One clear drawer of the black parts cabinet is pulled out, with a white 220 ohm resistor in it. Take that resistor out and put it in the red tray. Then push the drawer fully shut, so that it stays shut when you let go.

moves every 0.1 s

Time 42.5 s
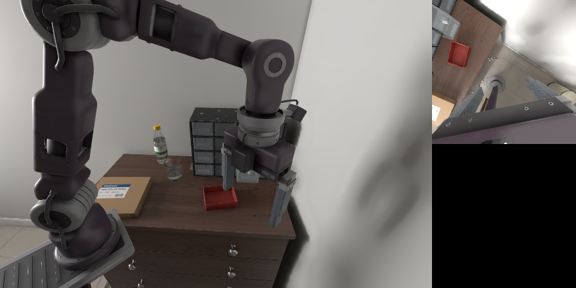C530 R517573316500600500566500425110e456494320

R500500500500500500460
R502502508500497500460
R504506520500492500460
R507509533501487500460
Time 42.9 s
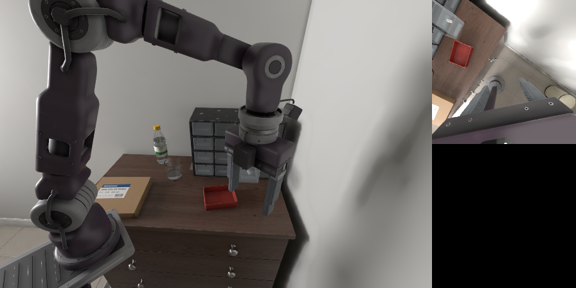C530 R518575322500600500571500430070e457494321

R509512543501483500460
R511513548501481500460
R512514549501480499467
R511514550502480499500
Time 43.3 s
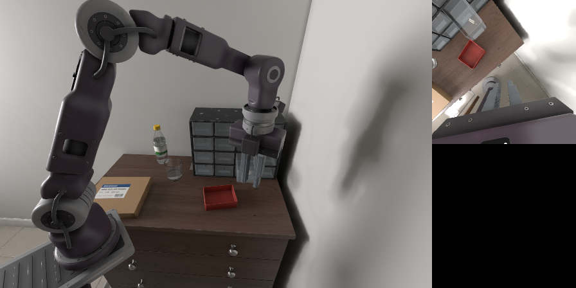C530 R523580341500600501588500452020e463498327

R511514551502480499500
R512513550502481500500
R512513550502481500500
R511514550502480499500
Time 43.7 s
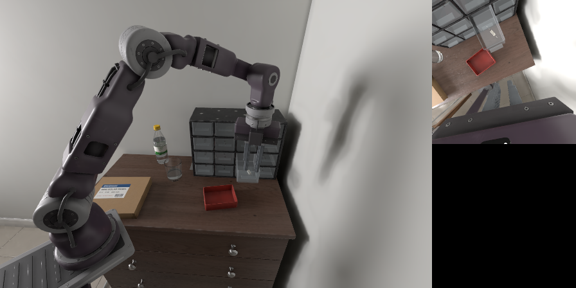C530 R527586362499600503598501478020e471505335

R511514550502480499500
R512515550501480499500
R512516550501480499500
R511521548502481499500
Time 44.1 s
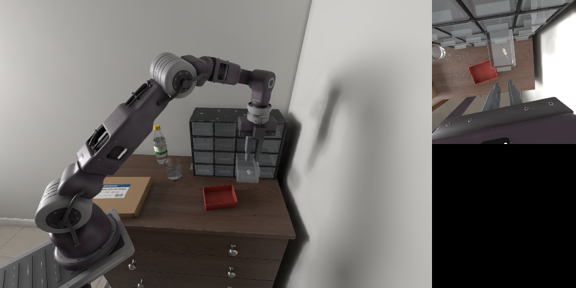C530 R532592383499600503600501507020e479516347

R511527546502481499500
R509529539502483499500
R507527530502486499500
R505519518501491499500
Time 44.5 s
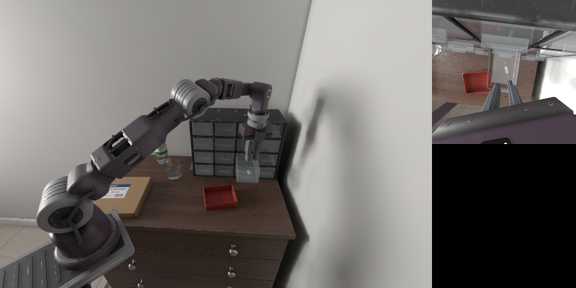C530 R535604398498600505596500529020e485531357

R503509508
R501502502
hold
hold
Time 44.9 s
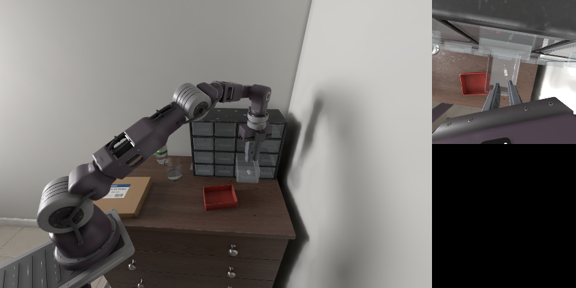C530 R535605399499600505595500531020e486533359

R501510506501502498500
R501521512502504497500
R500530513502504497500
R501533510
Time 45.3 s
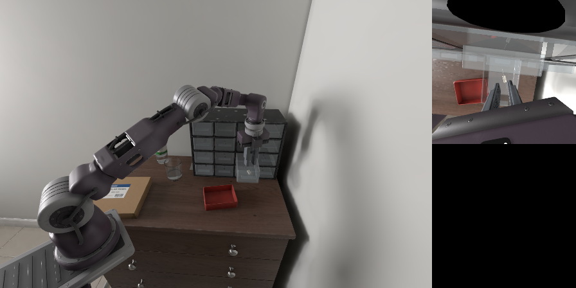C530 R535614403502600507596496526020e485535361

R501530506501501498500
R501525503
R501518502
R501513501500500500500
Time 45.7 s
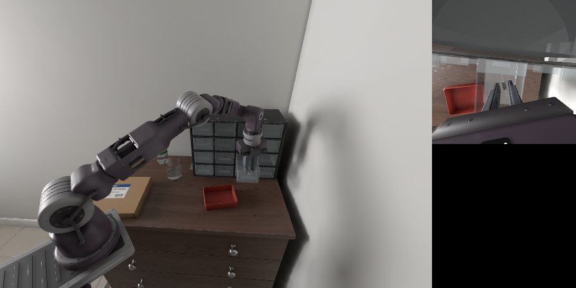C530 R536624404504600507596495526020e486539362

R500507500
hold
hold
R500500500500500500480
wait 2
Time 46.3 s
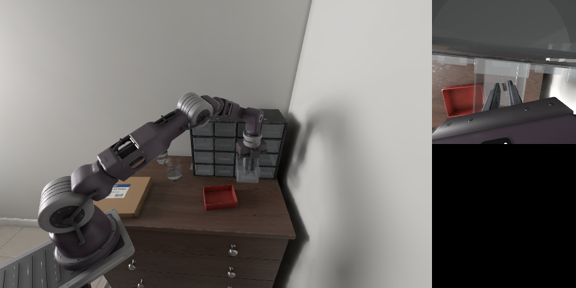C530 R536625404503600507596495526020e487540363

hold
hold
hold
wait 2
R500487500
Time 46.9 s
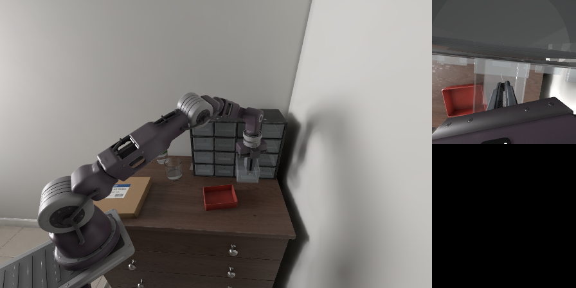C530 R536625404503600507596495526008e487540363

R500473499
R498458497
R494452495
R479463490499498501500
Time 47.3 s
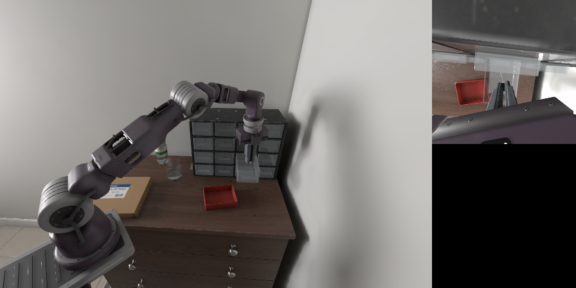C530 R534608403504600507596494526008e484532360

R462482484499496502500
R451500479499495502500
R449513477499494503500
R454525475498494503500
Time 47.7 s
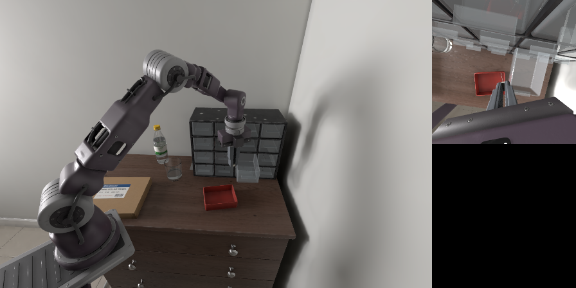C530 R515609394501600506594497534008e474515353

R461534474498495503500
R471544478499496502500
R481549484499496502500
R490544491
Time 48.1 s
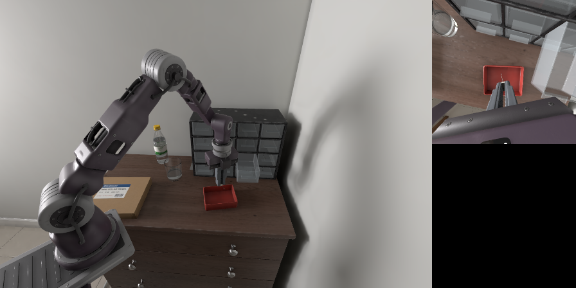C530 R504627386498600505592500539008e473514353

R496533496
R499518499
hold
hold
hold
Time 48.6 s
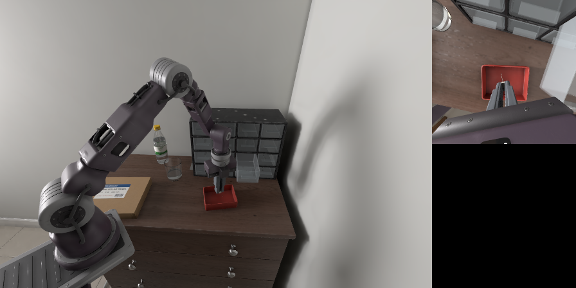C530 R503634386498600505592500539008e475519356

R500511500
R500521500501500500500
R500523501
R500519500
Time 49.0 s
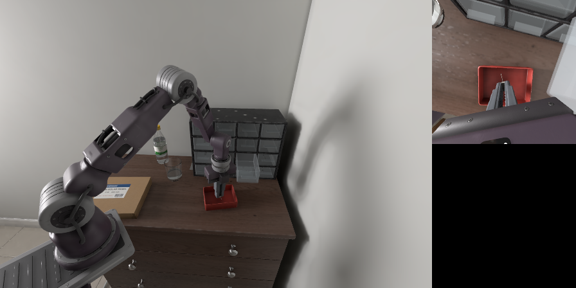C530 R503641386498600505592500539008e478523359

R500515500
R500511500500500499512
R500506500
hold
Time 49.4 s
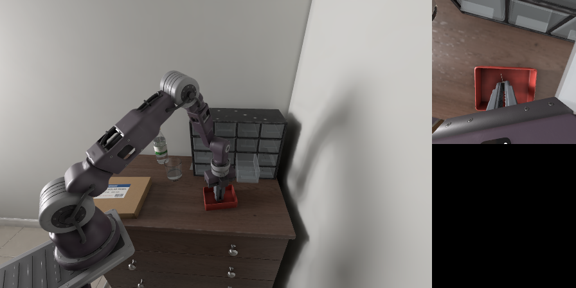C530 R504645386498600505592499539008e479526361

hold
hold
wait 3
R500489500
R501476499
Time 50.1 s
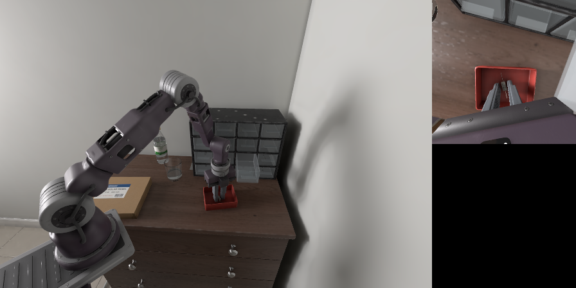C530 R504644386499600505592499539020e478525360

R503464497502502501500
R505458495505504502500
R509462493509507503500
R513470491512509503500
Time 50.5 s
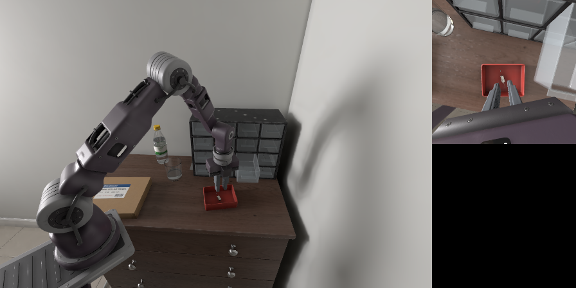C530 R506628384497599512594498534020e477515349

R516477491514510503500
R518481493514511503500
R521486496514511503500
R524488498514511502500
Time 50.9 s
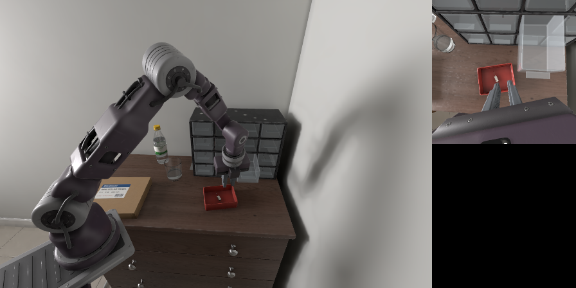C530 R513620381497595532598497519020e481512333

R525491500514511502500
R527493502514511502500
R528495503514510502500
R528495503514510502500
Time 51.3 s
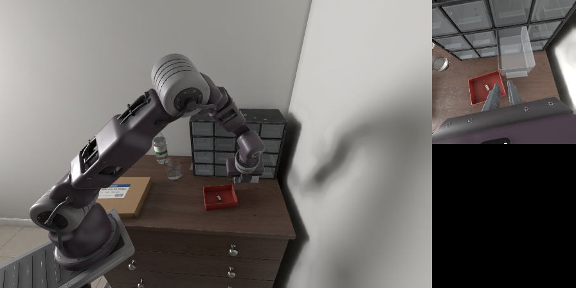C530 R524616382500586551600498503020e488516320

R524496502512508502500
R518497502509506501500
R510499502505504501500
hold
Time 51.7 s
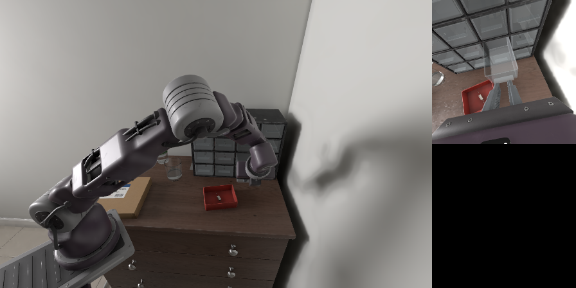C530 R532615382504579561600500493020e492522313

hold
hold
R500500509500500499500
R501500519
R501500527
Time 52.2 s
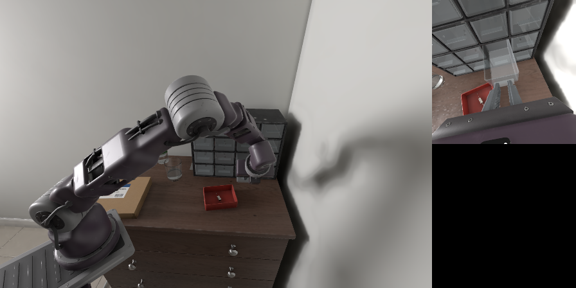C530 R532615386504579561600500493020e492522316

R501500532
R502499537
R503499540
R503500541
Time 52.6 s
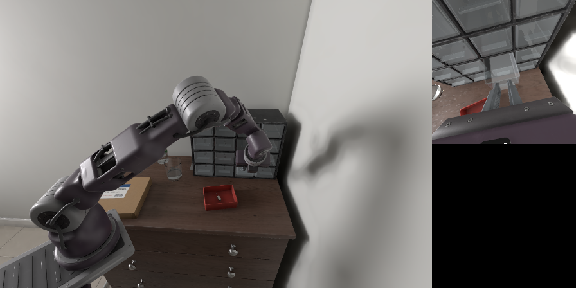C530 R533615401504579561600500493020e493524328

R502500539
R502500531
R502500522
R501499516
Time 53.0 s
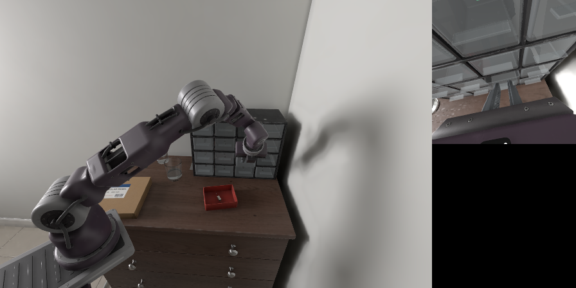C530 R534615414504579561600500493020e493528338

R501499513
R500500508
hold
hold
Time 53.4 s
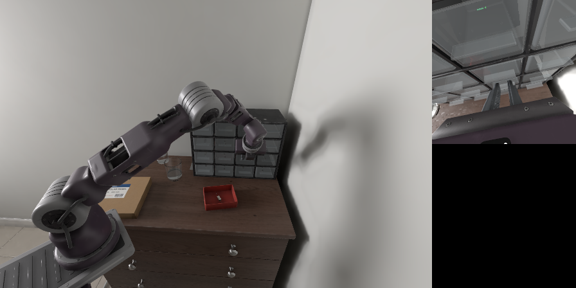C530 R534615417504579561600500493020e492529341

R500498492
R499495482501500499540
R498489472500500500540
R497482467500500500540
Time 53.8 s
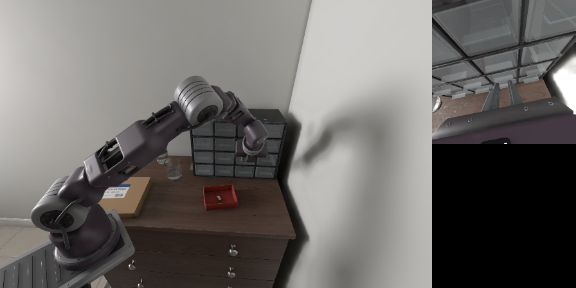C530 R533612409505579562600500493032e492525335

R498476466500500500540
R497473470500499500527
R498476476
R498482483
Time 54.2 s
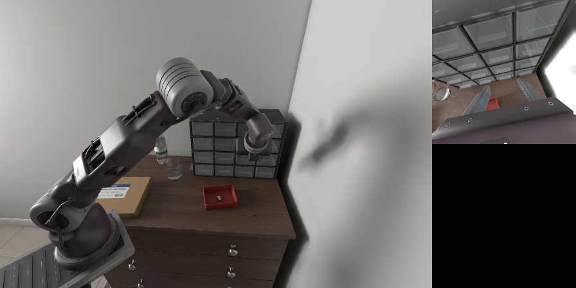C530 R533601397505579562600499493070e488517325

R499491491500500501500
R500496497
hold
R500500500
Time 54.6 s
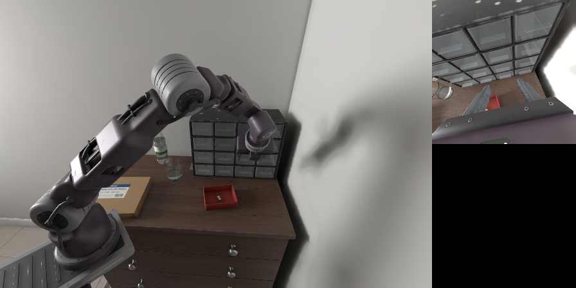C530 R532600396504578562600500493070e487516323

hold
hold
hold
hold
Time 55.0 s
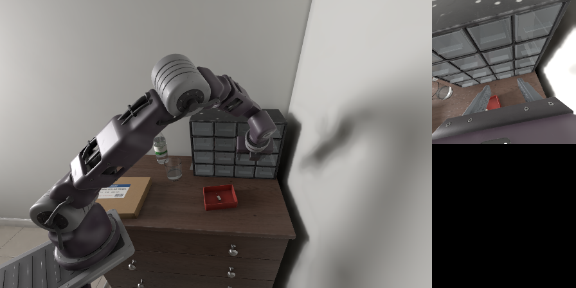C530 R532600396504579562600500493070e487516323

hold
hold
hold
hold
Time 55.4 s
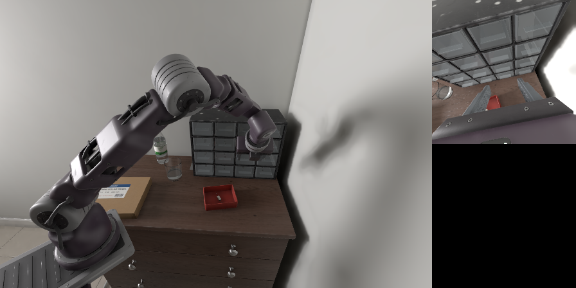C530 R532600396504579562600500493070e487516323

done
